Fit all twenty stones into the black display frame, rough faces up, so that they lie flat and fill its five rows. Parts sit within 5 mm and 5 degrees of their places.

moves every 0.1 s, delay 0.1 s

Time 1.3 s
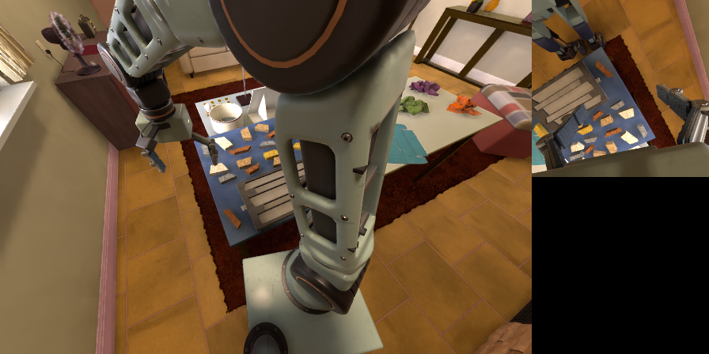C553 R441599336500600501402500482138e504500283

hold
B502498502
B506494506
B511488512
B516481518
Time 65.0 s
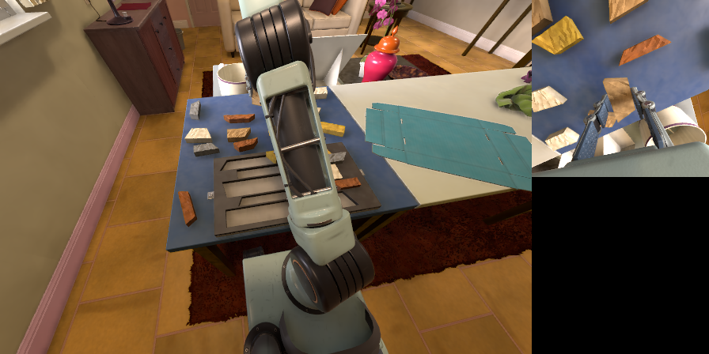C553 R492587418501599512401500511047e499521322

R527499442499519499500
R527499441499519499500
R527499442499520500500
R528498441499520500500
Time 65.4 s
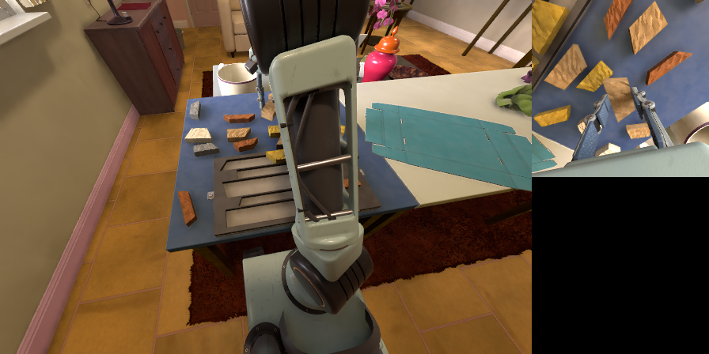C553 R503587394504599512408499539047e505505299

R527498441498520500500
R526498442498520500500
R527498442499520499500
R528498442499519499500
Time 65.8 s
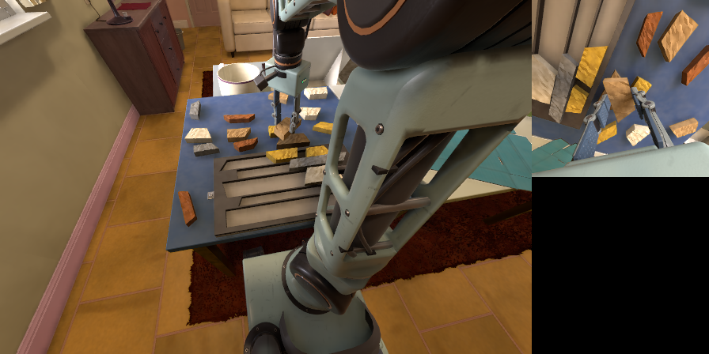C553 R515587368506599510424499565047e521497277

R527499441498520500500
R527498442498520500500
R527498442499520500500
R528498442499520500500e534519447
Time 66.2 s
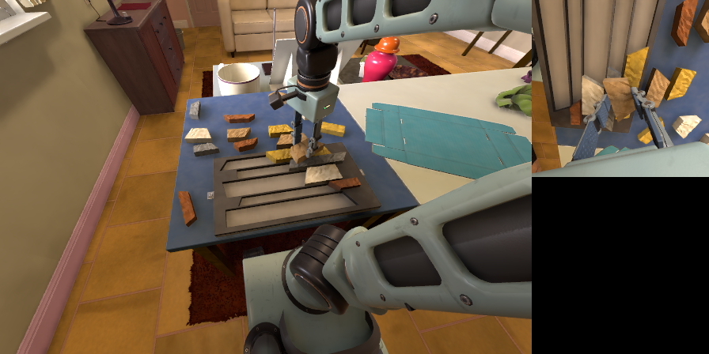C553 R526587342509599507447499584047e543498255

R527498444499519499500e526522448
R525499448499518499500e516524450
R520503456499515499500e508521459
R513509472498510499500e502513475
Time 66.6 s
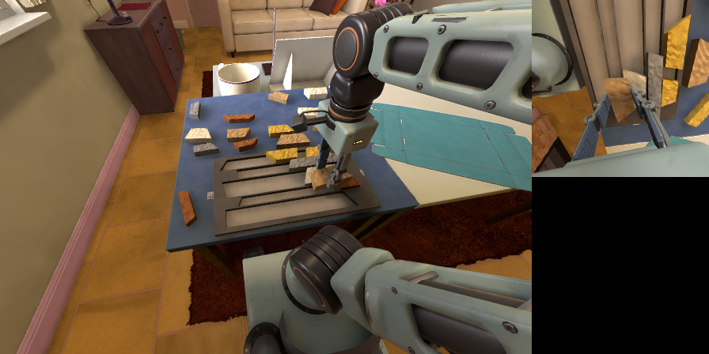C553 R538588317510599505473498596047e555509231

R507511485498506499500
R503508494
R501504499
hold
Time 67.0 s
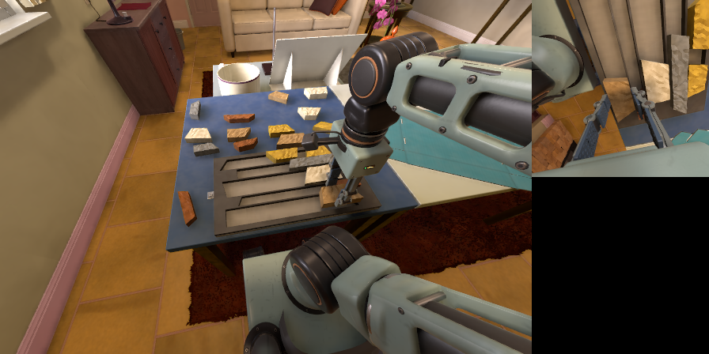C553 R542592309510599502483499599047e556512223

hold
hold
R501502500
R502505500
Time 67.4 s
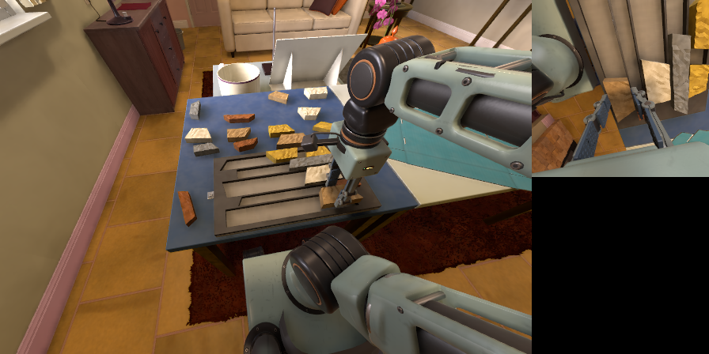C553 R542593309511599502483500599047e555512223

R502507500
R502506500
R501505500501500500500
R501505500
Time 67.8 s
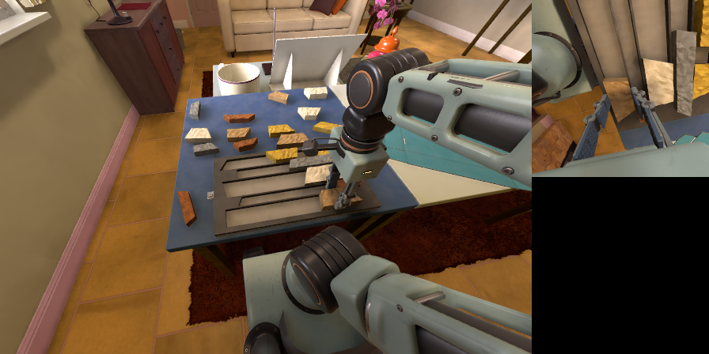C553 R543596309511599502483500598047e555512224

R501504500
R501502500
hold
hold
R500500501500500500510
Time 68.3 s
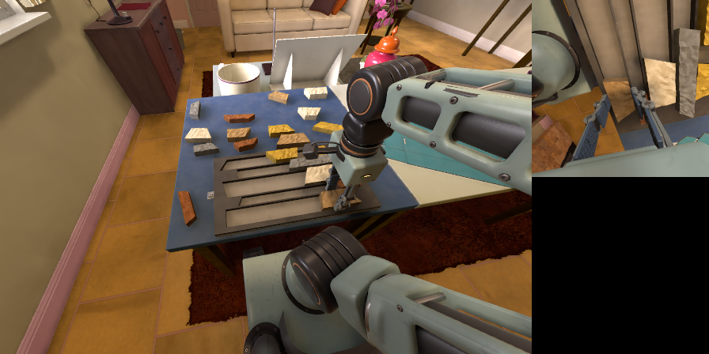C553 R543598309510599503483499599047e555512223

R500500501500500500509
hold
hold
hold
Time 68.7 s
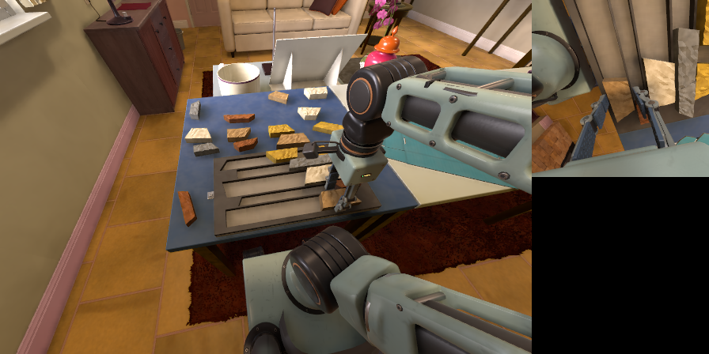C553 R543598309510599503483499599056e555512224

hold
R499490502
R497481503e504500502
R498486502e510502504
R500496501e515504505
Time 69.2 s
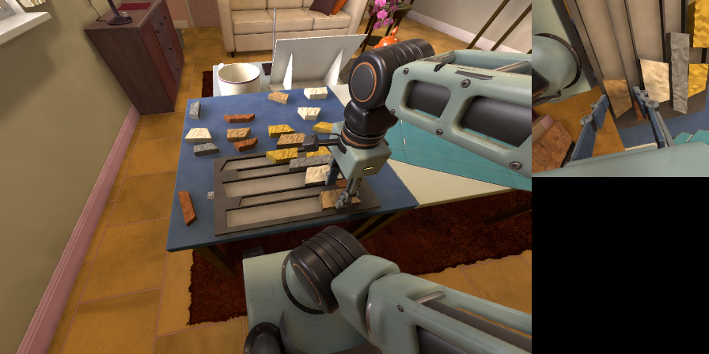C553 R542593310510599503483499599056e556512224

Re518505505
R495499507500500500493
R484496523500501501500
R473494540
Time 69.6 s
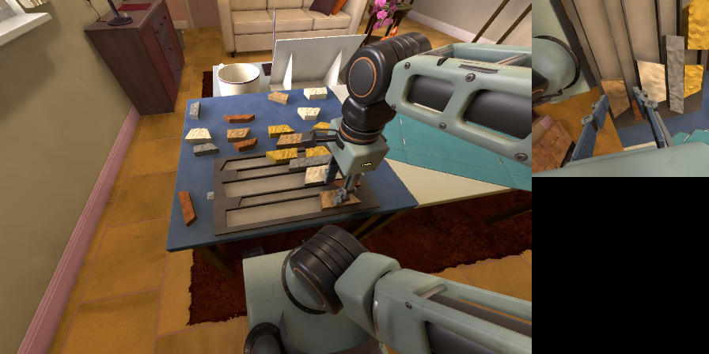C553 R540592313510599503483499599049e561513227

R467496549499501501500
R464499553500502502500e463474558
R464501553501502502500e461481554
R464501553501502502500e455487551
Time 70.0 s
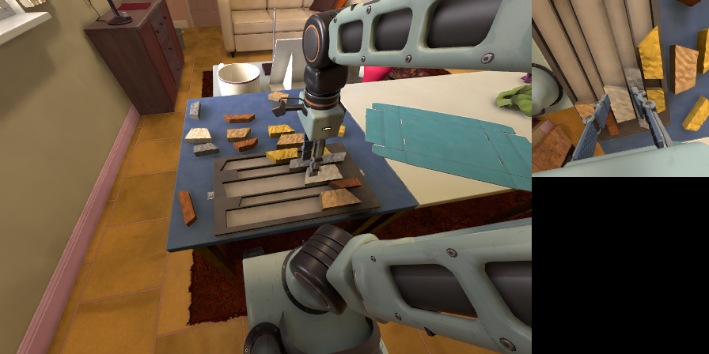C553 R526591334508600501486500599049e547500249

R463500555501502502500
R463500554501502503500
R463500554
R464501554501501502500
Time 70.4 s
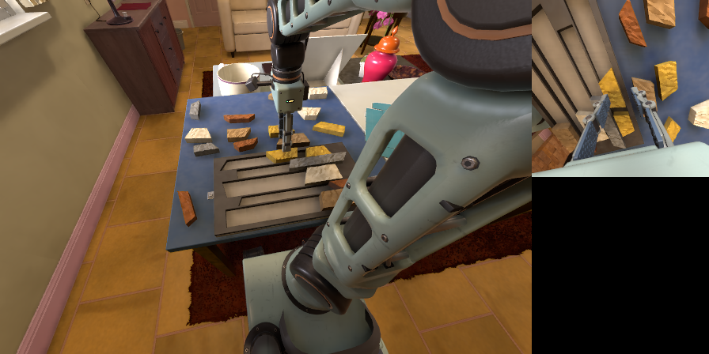C553 R510590358506600500489500599049e525496272

R464501555501502503500
R464501554501502503500
R464500554
R465501552501501502500
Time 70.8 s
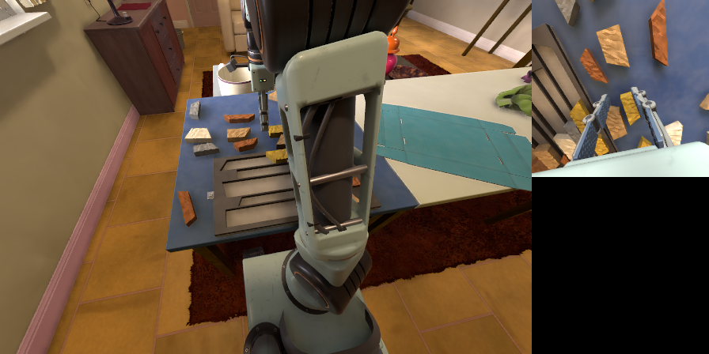C553 R494591382503600500491500600049e505503294

R467501549501502503500
R472502542
R480504530501501502500
R488506519
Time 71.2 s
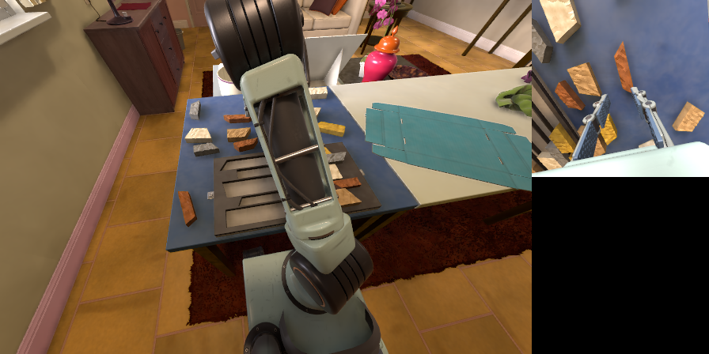C553 R480591401501600500493500600049e494516313

R496505508
R499504502
hold
hold
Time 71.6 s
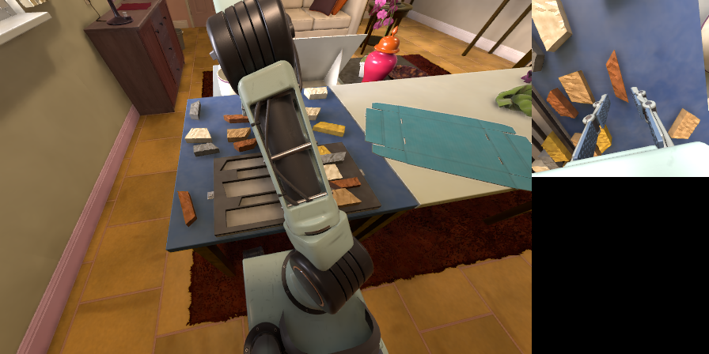C553 R478594405500600501493499600049e493520318

hold
R500507500500500500492
R500514500500500500489
R500516499
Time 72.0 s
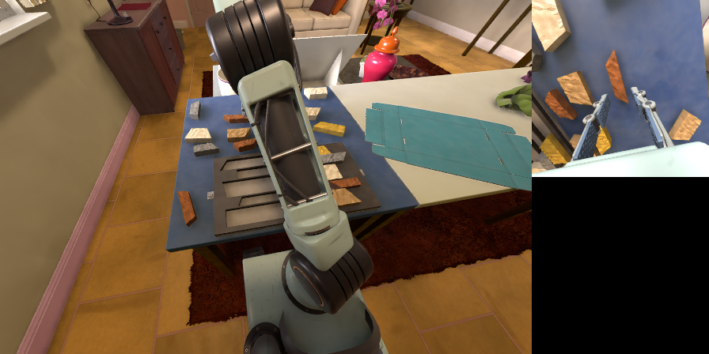C553 R478596405500600501493499600046e493520318

R501513499500500500492
R501509500
R500505501
R500502500
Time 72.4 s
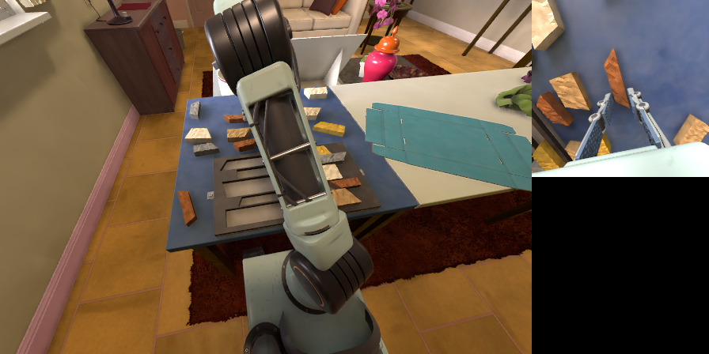C553 R479601405500600501493499600033e492521318

hold
hold
R500500500500500500480
hold
hold
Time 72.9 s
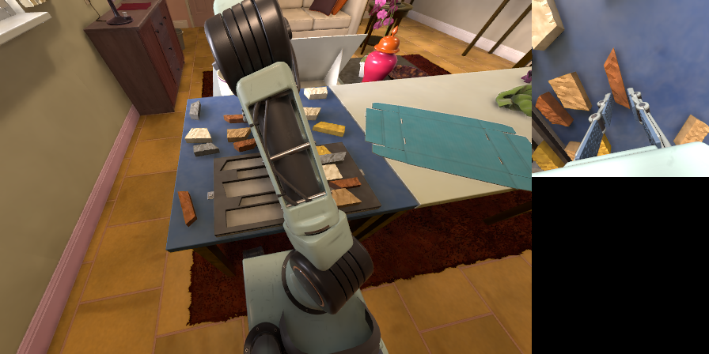C553 R479601404500600501493499600031e492521318

hold
hold
hold
hold
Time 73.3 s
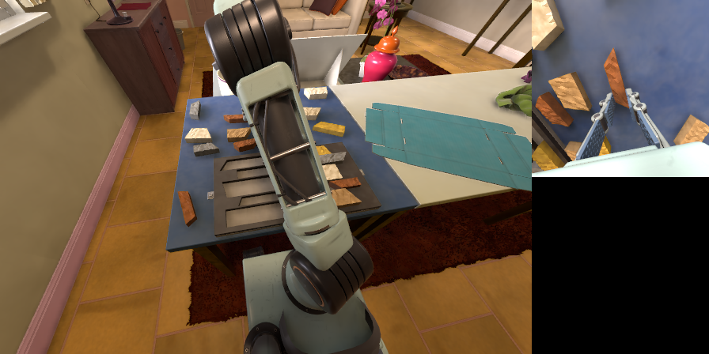C553 R479601405500600501493499600026e492521318

hold
Re493502498
Re488504497
Re487505497
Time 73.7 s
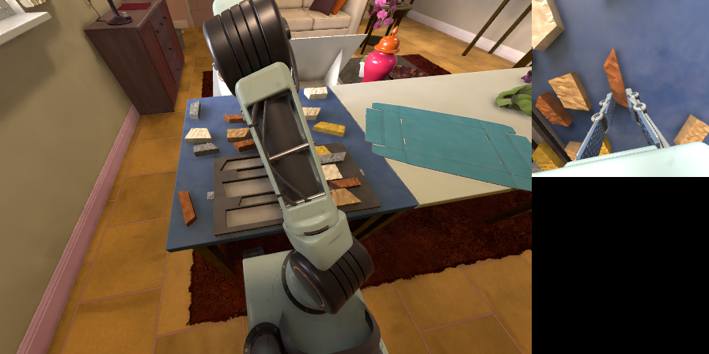C553 R479601405500600501493499600025e491521318

Re486506497
Re486507497
R500494500
R500485500
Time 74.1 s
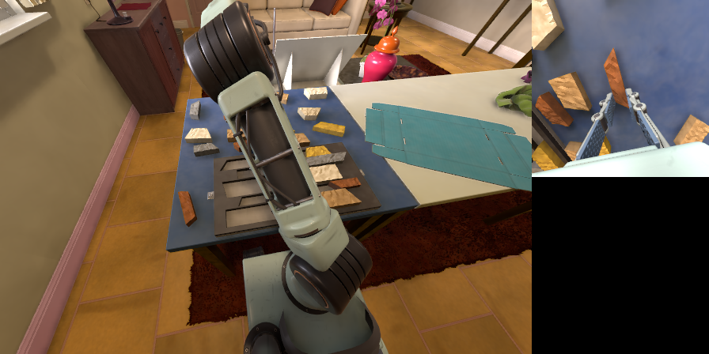C553 R479601404500600501493499600025e485524317

R504476494500494500500
R508469484500483501500e508482483
R514473472500470501500e514473472
R519485461500459500500
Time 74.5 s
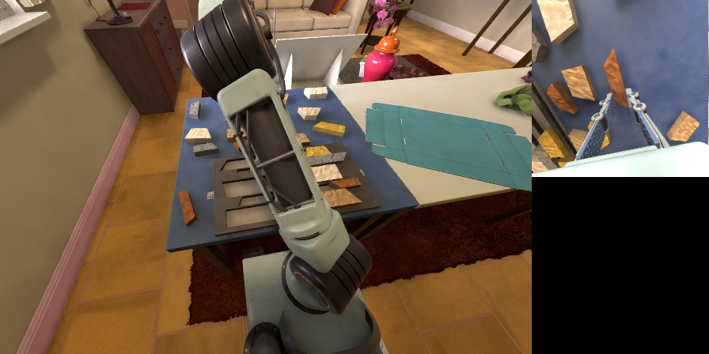C553 R480592401500600501481499598025e487520313

R522495455499453500500
R523498453499451500500
R522499454499452500500
R522499453499451500500
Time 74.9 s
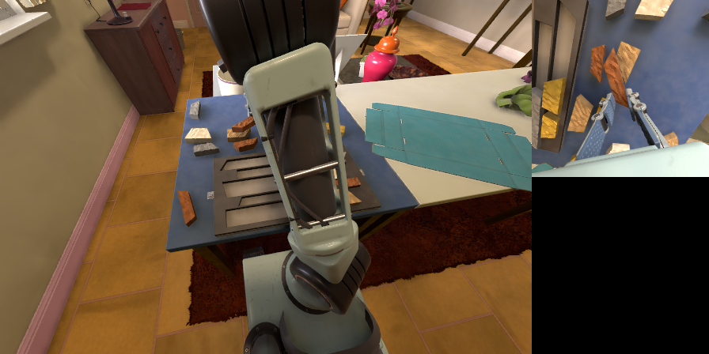C553 R489588383500600501424499565025e499505296

R523498454499450500500
R523498454499450500500
R523498454498451499500
R523499453498451499500
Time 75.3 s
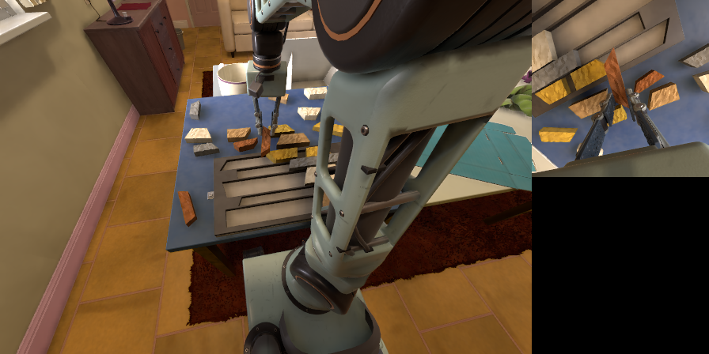C553 R499588362499600502400499495025e518497278

R522499454499452500500
R523498454499451500500e551505464
R523498454499451500500e555510466
R523499454498451500500e555516468
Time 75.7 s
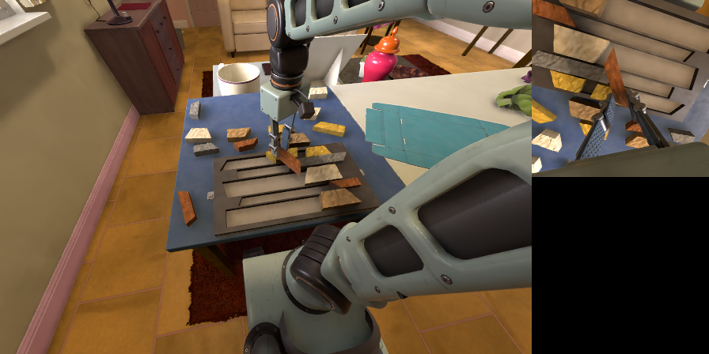C553 R509588342500600502431501428025e539497261

R522499456499453499500e554521471
R520501460499457499500e552525476
R516505468499466499500
R511509478498477500500
